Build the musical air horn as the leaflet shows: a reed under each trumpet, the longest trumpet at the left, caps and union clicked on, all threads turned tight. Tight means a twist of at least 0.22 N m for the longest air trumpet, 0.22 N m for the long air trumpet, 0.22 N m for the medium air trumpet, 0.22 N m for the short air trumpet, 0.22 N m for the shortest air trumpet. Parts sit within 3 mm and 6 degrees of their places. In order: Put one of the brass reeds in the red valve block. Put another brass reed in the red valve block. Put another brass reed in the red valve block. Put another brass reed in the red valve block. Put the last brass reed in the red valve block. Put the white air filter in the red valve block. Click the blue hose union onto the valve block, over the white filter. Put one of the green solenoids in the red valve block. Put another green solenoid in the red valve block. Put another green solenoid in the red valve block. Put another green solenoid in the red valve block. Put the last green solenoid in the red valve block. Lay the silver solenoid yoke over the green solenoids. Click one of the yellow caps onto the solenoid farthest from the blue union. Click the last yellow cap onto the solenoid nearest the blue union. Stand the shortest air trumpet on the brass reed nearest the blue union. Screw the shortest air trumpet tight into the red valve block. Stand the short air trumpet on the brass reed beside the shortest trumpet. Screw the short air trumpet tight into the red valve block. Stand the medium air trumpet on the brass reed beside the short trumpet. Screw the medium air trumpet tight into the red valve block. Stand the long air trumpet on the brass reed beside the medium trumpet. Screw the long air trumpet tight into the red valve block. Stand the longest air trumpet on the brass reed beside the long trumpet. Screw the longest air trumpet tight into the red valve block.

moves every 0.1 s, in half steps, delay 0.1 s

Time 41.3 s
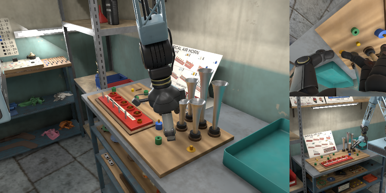C525 R522602400517599500501500600019t500478658i530624657m500520660r470623658e484425369

R563538517504442496500e543554457
R560544520504444496500e547562453
R548544521502454496500e542560465
R531544516502468498500
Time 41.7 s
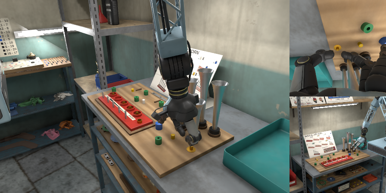C525 R536611404517598510454499589019t500478658i530624657m500520660r470624657e496440357

R515532509502482498500
R506512504
hold
hold
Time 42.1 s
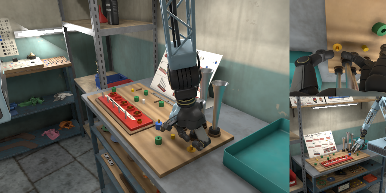C525 R539616405517598512444499583019t500478658i530624657m500520660r470624657e498444356

R500512500t500501500m500499500
R500524500t500504500m500495500
R500522500t500505500
R500512498500500500500t500505500m500495500
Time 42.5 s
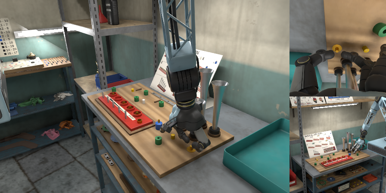C525 R539619405517598512445499583015t500480658i530624657m500518660r470624657e499447359

Rt500504500m500495500
Rt500504500m500495500
R500500502t500504500m500495500
Rt500500499m500499499
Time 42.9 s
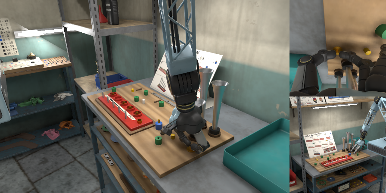C525 R539620405517598512444499583005t500484659i530624657m500512661r470624657e500447359

Rt500501498i500498502m500497498r500498502
Rt500502497i500495504m500495496r500494505
Rt500502498i500493505m500495497r500493506
R500496500t500503498i500492506m500494497r500492506
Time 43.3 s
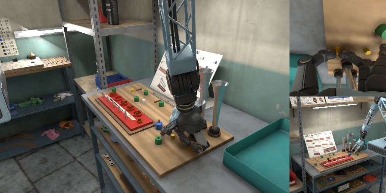C525 R539620405517598512444499583004t500484658i530621659m500512660r470621660e500447359

R498482502t500504498i500494505r500492506
R494464506i500494504m500493497r500492506
R482452523t500505497i500492505m500492496r500492505
R467448542i500492505r500492505
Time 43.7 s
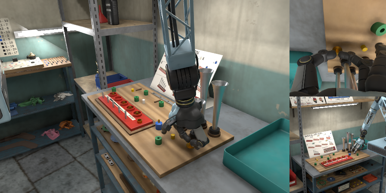C525 R538614407517598512445499583004t500484658i530611666m500511660r470610668e497442358

R451452566i500493504r500492505e471458540
R440458581500502500500i500494504r500492505e470462558
R434468585500504500500i500494504r500492504
R432476587i500494503r500494503
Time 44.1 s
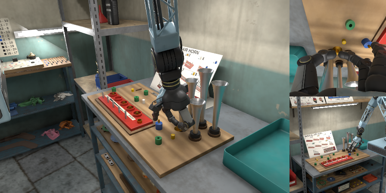C525 R528606421518598513445499584004t500484658i530605671m500511660r470602673e492435366

R432480589498502500500i500493504r500495502
R432482589498504500500i500494503r500496502e475488564
R432484589500504502500e476492560
R432488589500504502500i500497502e476496562
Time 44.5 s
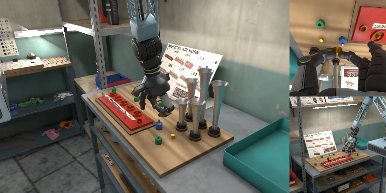C525 R511601442518598511448499585004t500484658i530597675m500511660r470595676e484430386

R432492591e477500564
R430494591500502500500e477504564
R430496589500504500500e477506564
R432496589e477510564
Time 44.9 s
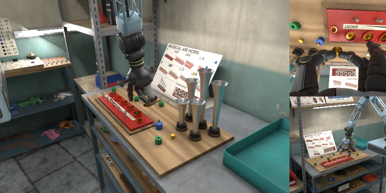C525 R497600462518598511450500587004t500484658i530595676m500511660r470595676e479430400

R432500591502504500500e477514564
R432502591e477518564
R432504589500502500500e475522566
R432506591500504500500e475526568
